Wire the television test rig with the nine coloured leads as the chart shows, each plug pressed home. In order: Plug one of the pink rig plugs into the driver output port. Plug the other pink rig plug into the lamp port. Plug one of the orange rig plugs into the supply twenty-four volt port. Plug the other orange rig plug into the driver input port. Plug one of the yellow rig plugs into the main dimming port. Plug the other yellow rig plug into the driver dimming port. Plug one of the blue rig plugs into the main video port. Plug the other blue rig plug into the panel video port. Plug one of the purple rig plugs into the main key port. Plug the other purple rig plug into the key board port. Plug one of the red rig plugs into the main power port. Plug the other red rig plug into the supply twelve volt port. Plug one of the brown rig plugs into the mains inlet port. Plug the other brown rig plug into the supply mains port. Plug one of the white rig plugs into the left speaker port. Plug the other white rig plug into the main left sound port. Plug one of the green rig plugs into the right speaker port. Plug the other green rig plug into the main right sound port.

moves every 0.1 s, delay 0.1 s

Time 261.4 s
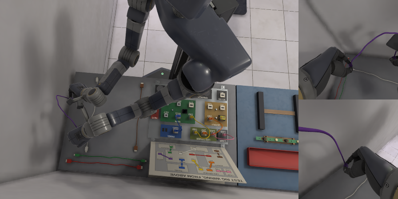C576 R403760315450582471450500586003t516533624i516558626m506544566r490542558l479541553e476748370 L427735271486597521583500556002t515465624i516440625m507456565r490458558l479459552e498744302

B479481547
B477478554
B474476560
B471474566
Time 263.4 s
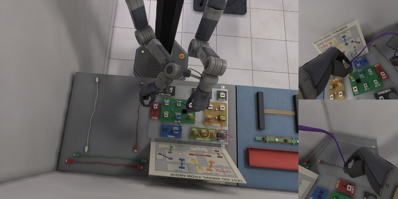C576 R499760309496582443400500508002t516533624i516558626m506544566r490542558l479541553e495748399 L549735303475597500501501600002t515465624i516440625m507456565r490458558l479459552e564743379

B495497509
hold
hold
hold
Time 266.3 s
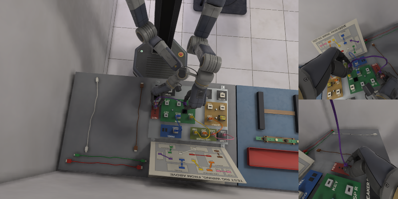C576 R512789315488573432401493509002t515534624i517558626m506545563r490543556l478542551e497751407 L544736305475597499499500600002t515465624i516440625m507455563r490457556l478458551e563744384

R499501501i501489496
R496501502t502512497i501487496
R497502501t503514496i502486495
Rt502516495i502484494
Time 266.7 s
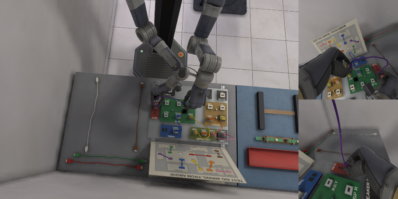C576 R511789315488573432401493509002t516534624i516558626m506545563r490543556l478542551e496751407 L544736306475597499499500600002t515465624i516440625m507455563r490457556l478458551e563744384

R500501501t501517494i503482493
Rt501519493i503480492
hold
hold
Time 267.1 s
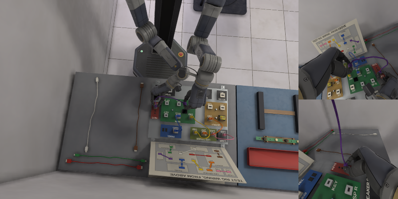C576 R512789315488573432401493509002t517535624i516558626m506545562r490543556l478542551e496751407 L544736306475597499499500600002t515465624i516440625m507455563r490457556l478458551e563744384

R499501500505499500500t502527488i505473487
R499501500511498500500t503529487i506471485
R499502500513497499500i506470485
R499502500513497499500t502528487
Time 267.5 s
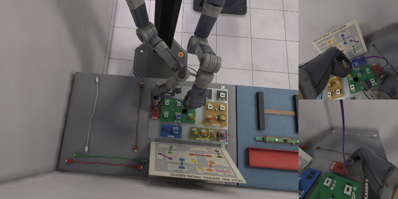C576 R512789315490579440401492506001t517535624i516558626m506545562r490543556l478542551e497750406 L544736306475597499499500600002t515465624i516440625m507455563r490457556l478458551e563744384

R499503500513498499500
R499504501512498499500
R500504502508499499500
hold
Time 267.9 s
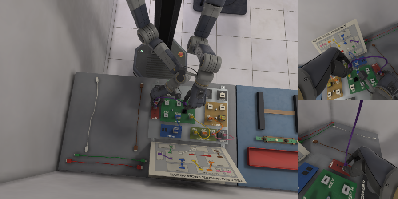C576 R512789315492588453400492502001t518536624i516558626m506545562r490543556l478542551e498748403 L544736306475597499499500600002t515465624i516440625m507455563r490457556l478458551e563744384

hold
R500506502501498501500
R500506502501497502500
R500508503502497502500
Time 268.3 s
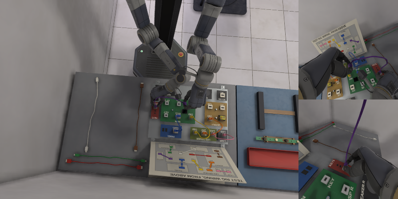C576 R512789315492588453400491500001t518536623i516558626m506545562r490543556l478542551e499748402 L544736306475597499499500600002t515465624i516440625m507455563r490457556l478458551e563744384

R500509503502498502500
R500510503t499527488i506469484
R500507501
R500507501
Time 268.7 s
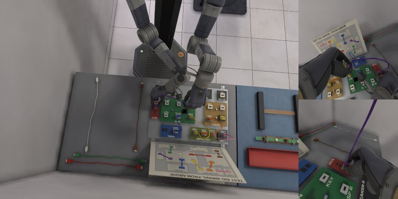C576 R512791315491588454401489498000t518536623i516558626m506545562r490543556l478542551e498748402 L544736306475597499499500600002t515465624i516440625m507455563r490457556l478458551e563744384

R500507501
hold
R500505501
hold
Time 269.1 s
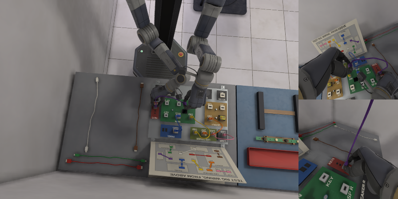C576 R512792315491588454401489498000t518537623i516559626m506545562r490543556l478542551e499748402 L544736306475597499499500600002t515465624i516440625m507455563r490457556l478458551e563744384

hold
R500502501t498521491i505474488
R500500500t499508498i502490497
R500499500t500499500i500501500
Rt501498500i500502500
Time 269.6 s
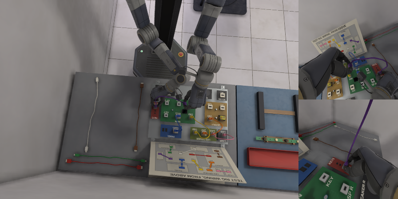C576 R512792315491589455401489498001t518536624i516559626m506545562r490543556l478542551e499748402 L544736306475597499499500600002t515465624i516440625m507455563r490457556l478458551e563744384

R499496501t500497500i499502500
R499491501t500496500i499503500
R499480501t499491500i500509499m500500502r500499504l500499501
R499468501499498500500t498492500i500508499m500499507l501498505
